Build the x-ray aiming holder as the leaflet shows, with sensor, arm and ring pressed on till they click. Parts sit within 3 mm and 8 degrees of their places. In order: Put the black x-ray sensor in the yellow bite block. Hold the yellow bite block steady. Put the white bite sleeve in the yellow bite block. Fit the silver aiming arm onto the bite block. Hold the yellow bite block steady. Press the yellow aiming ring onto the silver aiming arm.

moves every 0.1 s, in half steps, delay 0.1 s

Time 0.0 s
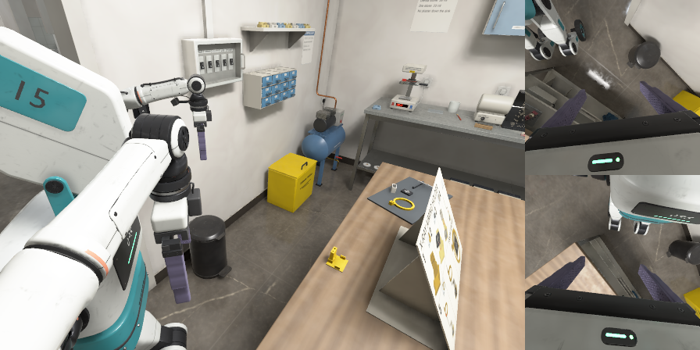C530 R463603333500600500477500597128e453553261 L439616490500600500477500597128e368565470

hold
R500496500 L500496500
R500484500e500484500 L500484500e500484500
R500468500e500466500 L500468500e500466500
R500454500e500456500 L500454500e500456500
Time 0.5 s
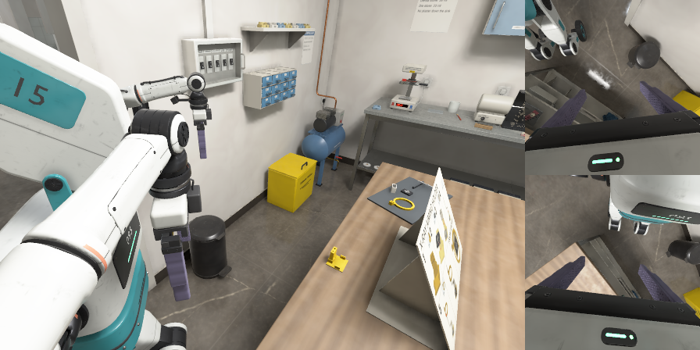C530 R463600333500600500477500597128e453552261 L439614490500600500477500597128e369564470

R500446500e500456502 L500446500e502454498
R500452500e500458502 L500452500e502456498
R500460500e500460500 L500458500e500458500
R500460500e500458500 L500460500e500460500
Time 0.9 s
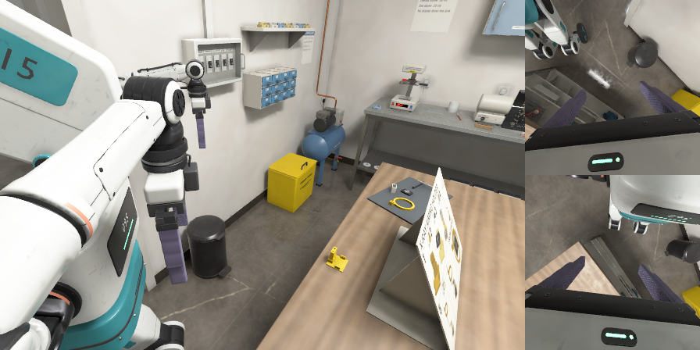C530 R463590333500600500477500597128e453542261 L439603490500600500477500597128e369554470

R500460500e500458500 L500460500e500460500
R500460500e500460500 L500460500e500460500
R500462500e500460500 L500464500e500460500
R500472500e502462498 L500472500e498464502
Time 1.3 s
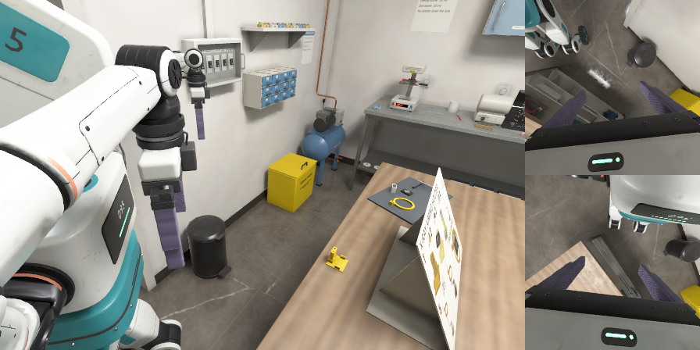C530 R463581333500600500477500597128e453533261 L439594490500600500477500597128e369545470

R500488500e502478496 Le498480504
hold
hold
hold
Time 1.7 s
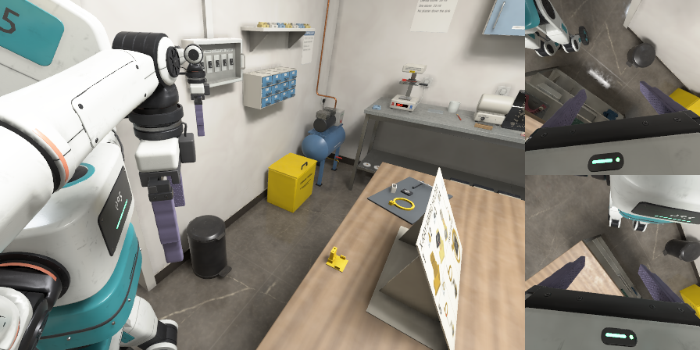C530 R463578333500600500477500597128e453528260 L439592490500600500477500597128e368540470

hold
hold
B503500505
B509500516
B516500529
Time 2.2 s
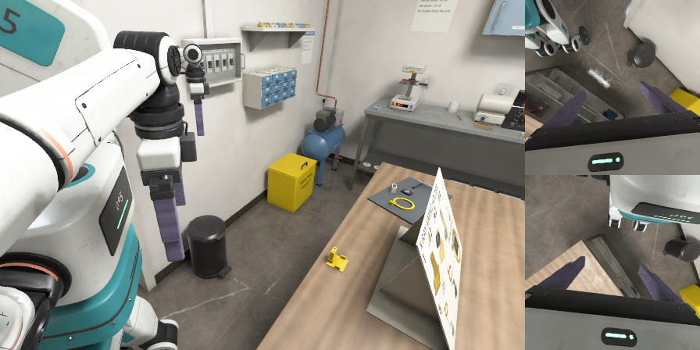C530 R464578334500600500476500597128e454528261 L438591491500600500476500597128e368540470

L500500502 B523501540
R502500502 B528502550
B533502559
L500502502 B537502566
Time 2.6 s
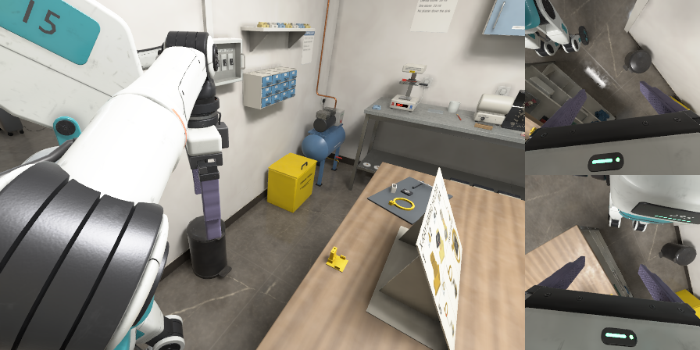C530 R475578347500600500463500593128e473528272 L429591499500600500463500593128e363540470

R502500502 L500502502 B540502571
B541503575
B542503576
L498500500 B542503575
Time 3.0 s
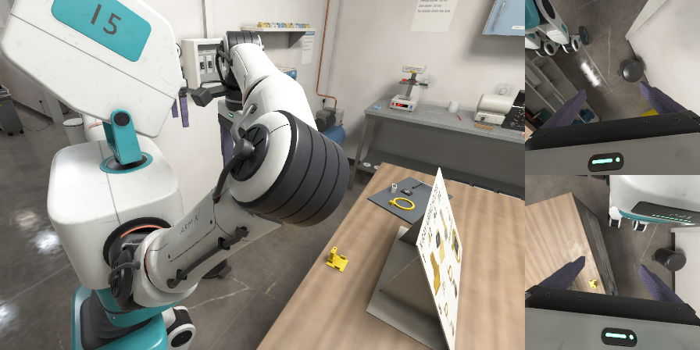C530 R490578373500600500443500582128e504528298 L411591511500600500443500582128e354541467

B540503572
B537503567
B534502561
B529501553
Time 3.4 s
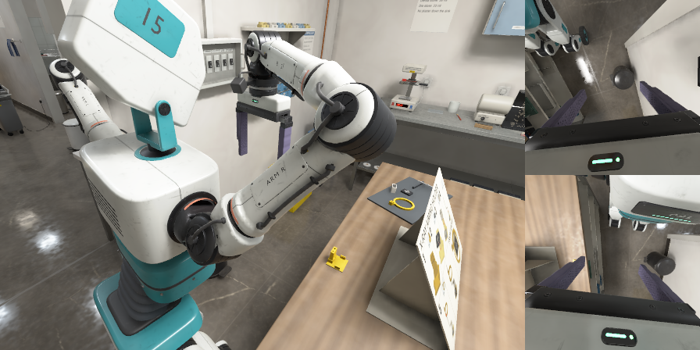C530 R499578400500600500427500568128e529528331 L392591518500600500427500568128e345541463

B523501543
L500498500 B517501531
L500498500 B511500519
R500500498 B505500508
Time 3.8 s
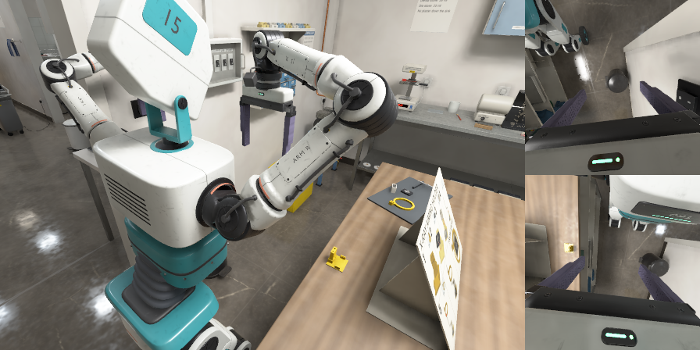C530 R501578416500600500419500559128e540528353 L381591520500600500419500559128e340541459

R500500496 L504498498 B505500501
B512500497
B523499496
B533500495
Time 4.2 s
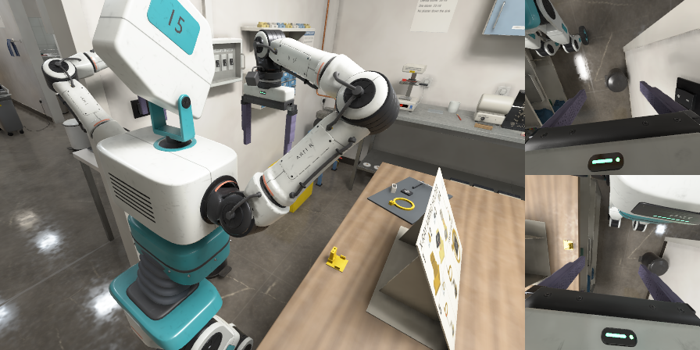C530 R503578418500600501419500559128e543528357 L384591523500600500419500559128e342540461

L502502504 B541500494
B547500493
B554499492
B559499491
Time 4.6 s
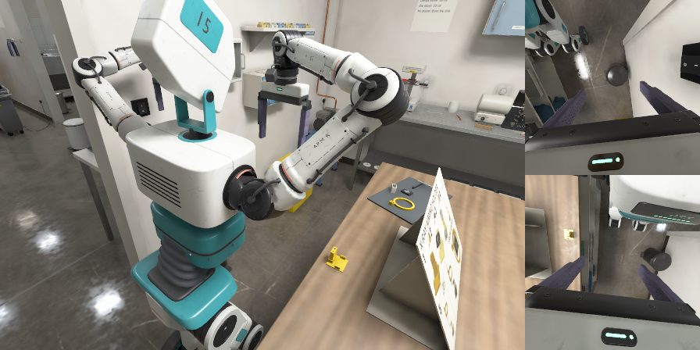C530 R515578432500600500420500561128e552528369 L397591539500600500420500560128e354540477

B563499490
B566500490
B568500490
B568499490
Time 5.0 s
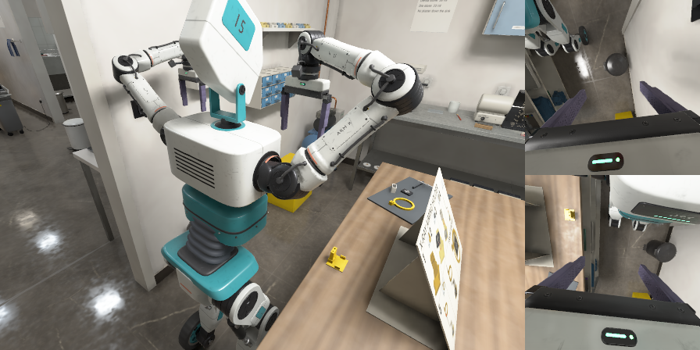C530 R534578453500600500422500563128e568528387 L419591563500600500422500563128e373540501

R502500500 B567499489
B565499490
B562500491
B557500491
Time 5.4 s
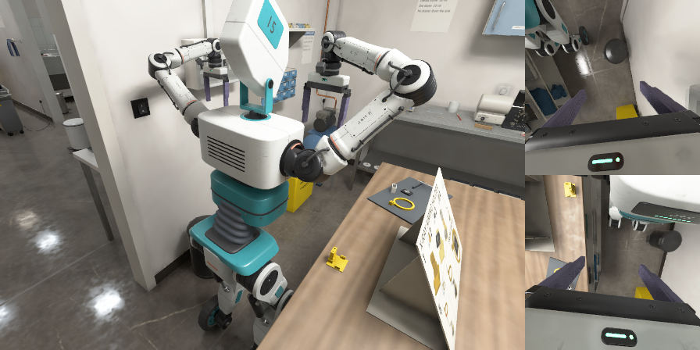C530 R554578473500600500424500565128e587528407 L443591587500600500424500565128e395540527

B551500492
B544499493
B537499494
B529500495
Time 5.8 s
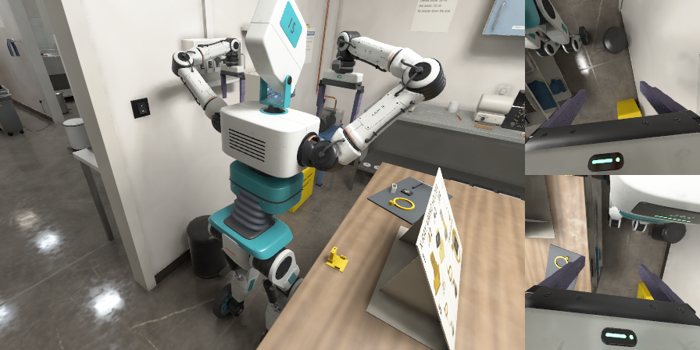C530 R569578488500600500426500567128e601528421 L461591604500600500426500567128e412540546

B520500497
B510500499
B502500498
B499500494
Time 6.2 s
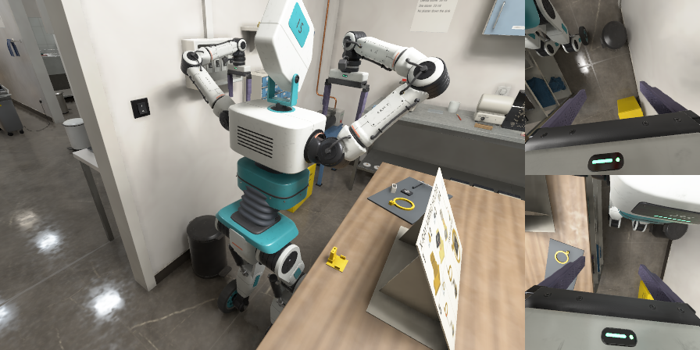C530 R575578493500600500426500568128e607528427 L467591610500600500426500568128e420540554

B500500488
B501500481
B501500474
L502500498 B501500468
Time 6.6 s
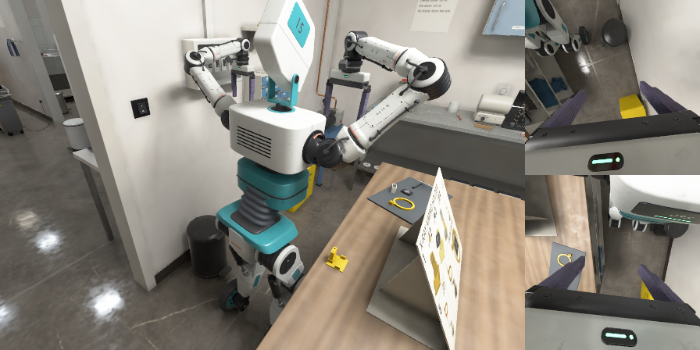C530 R575578490500600500430500571128e605528424 L473591611500600500429500571128e422540557

B501500463
L502500500 B501500457
B501500451
R500500498 B501500446
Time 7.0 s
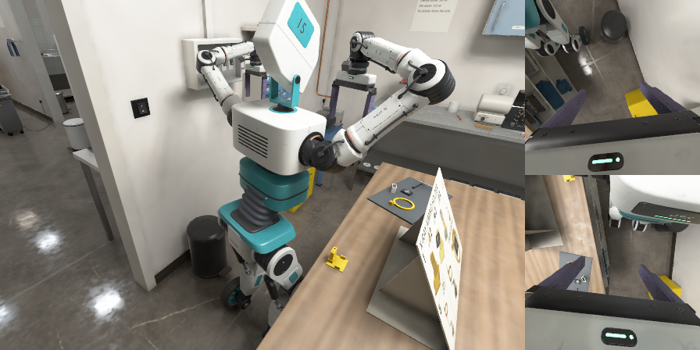C530 R578578481500600500439500579128e600528413 L492591614500600500439500579128e434540565

B501500441
B501500437
L502500500 B502500433
B502500429
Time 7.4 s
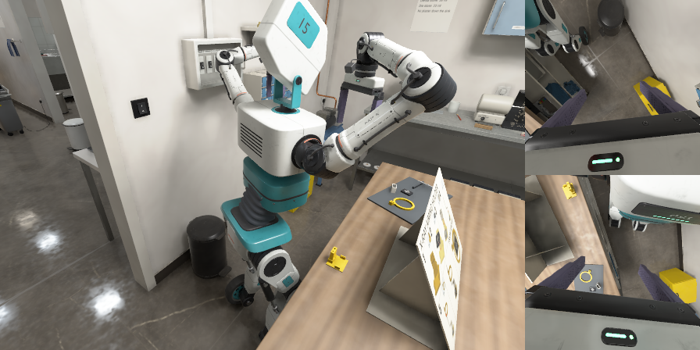C530 R580578467500600500454500589128e590528396 L520591614500600500454500589128e453540577

B501500425
B501500423
B502500421
B502500419
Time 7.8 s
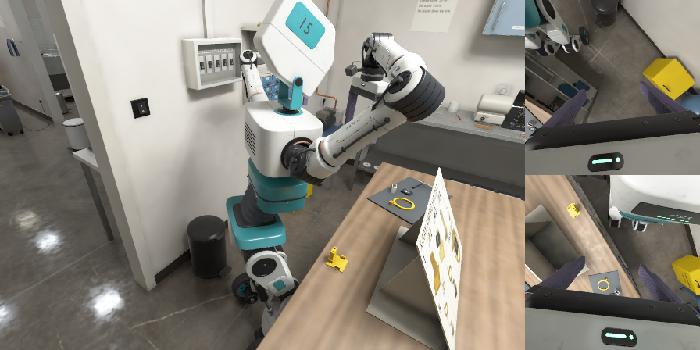C530 R579578449500600500476500597128e573528379 L555591606500600500476500597128e481540585

B501500417
B501500416
R498500498 B502500416
B502500417
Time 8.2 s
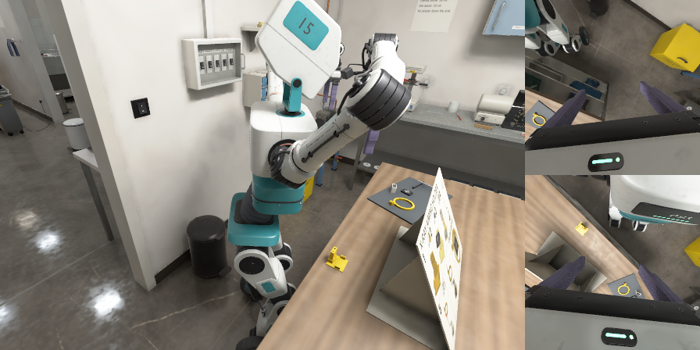C530 R573578431500600500501500600128e550528365 L590591589500600500501500600128e513540588

B502500417
L500500500 B502500418
B501500420
B501500423
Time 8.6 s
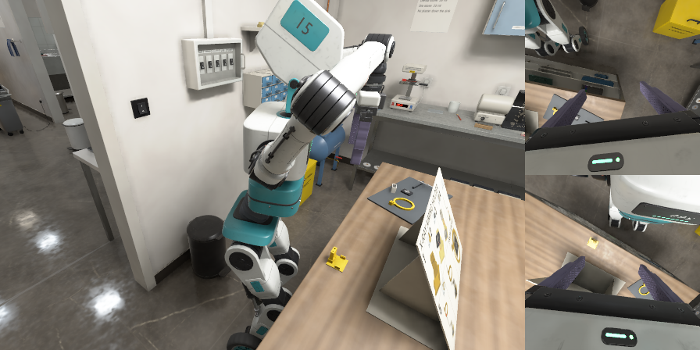C530 R563578415500600500527500596128e523528356 L619591564500600500527500596128e544540582

B501500425
B502500428
B502499432
B501499436
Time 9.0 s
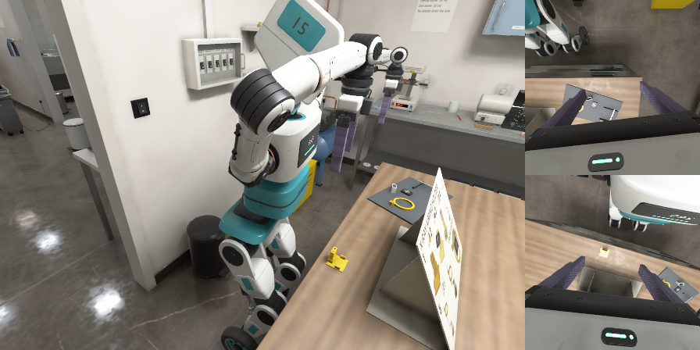C530 R551578403500600500548500588128e498528355 L639591535500600500548500588128e571540570

B501500441
B501501445
R502500502 L500500502 B501500450
B501500456
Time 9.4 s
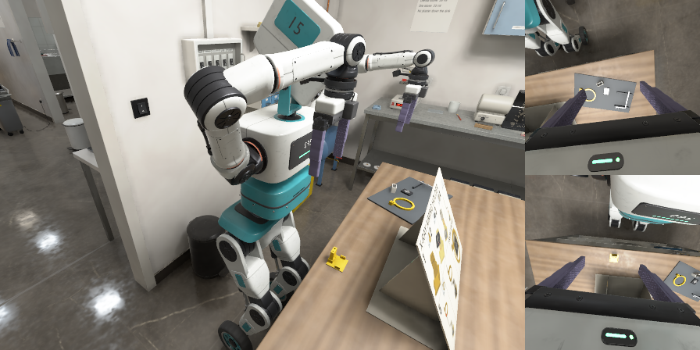C530 R540578396500600500563500578128e479528358 L650591510500600500563500578128e589540556

B501500462
L500500502 B501500467
B500500473
B500500480
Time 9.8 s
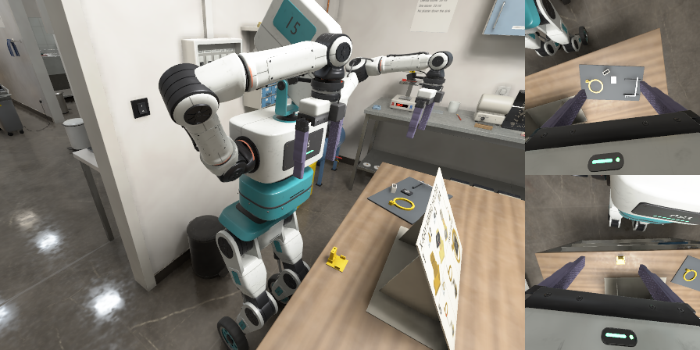C530 R532578392500600500571500570128e466528362 L654591494500600500571500570128e600540545

B500500487
R502500500 L500500502 B500500493
hold
hold
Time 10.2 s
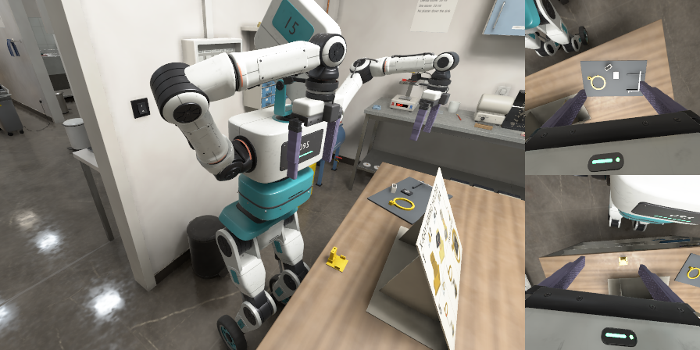C530 R530578392500600500573500568128e462528364 L655591489500600500573500568128e603540541

hold
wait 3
L502500500500502498500
L502502500500506498500
L502502500500510498500e496498502
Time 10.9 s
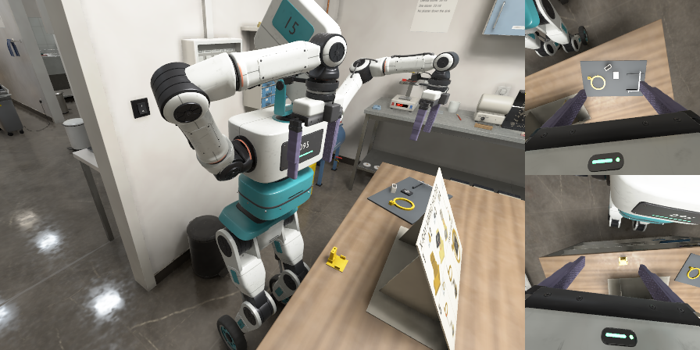C530 R530578392500600500573500568128e462528364 L655591489500600500574500568128e603540541

L504502500500514496500
L506502500500516494500e490494504
L508504500500518492500
L508504500500522492500e488494504
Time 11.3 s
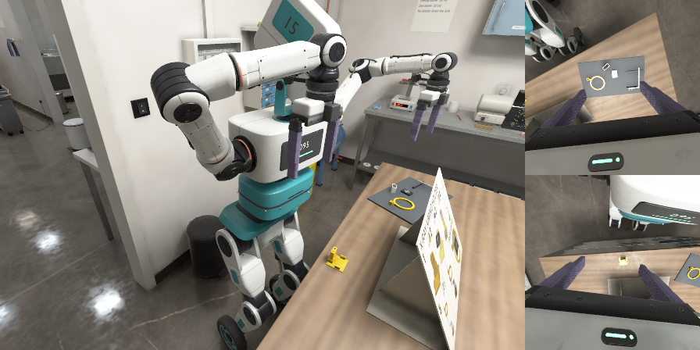C530 R530578392500600500573500568128e462528364 L656592489503600500580497560128e602540542

L510504500500526492500e486492504
L510504500502528490500e486494506
L510504500502530488500e484496510
L510504502502534488500e482496510
